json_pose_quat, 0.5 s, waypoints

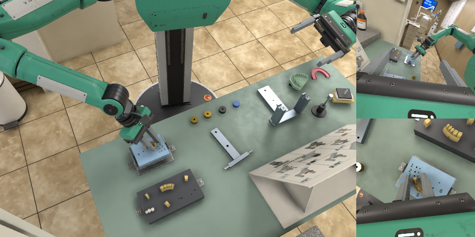R 519 -164 62, 30 44 -85, 81 -59 -1, 23. L 430 293 332, 33 -94 -7, -92 -34 20, 110. Base. Camera 954 -160 899, -52 9 -85, 17 99 0
{"right": {"position": [0.519, -0.164, 0.062], "rotation": [0.131, -0.856, -0.436, -0.244], "gripper": 0.023}, "left": {"position": [0.430, 0.293, 0.332], "rotation": [0.449, 0.636, -0.361, 0.514], "gripper": 0.110}, "base": [0.000, 0.000, 0.000]}

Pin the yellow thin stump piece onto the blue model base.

{"right": {"position": [0.530, -0.167, 0.095], "rotation": [0.141, -0.834, -0.478, -0.237], "gripper": 0.029}}
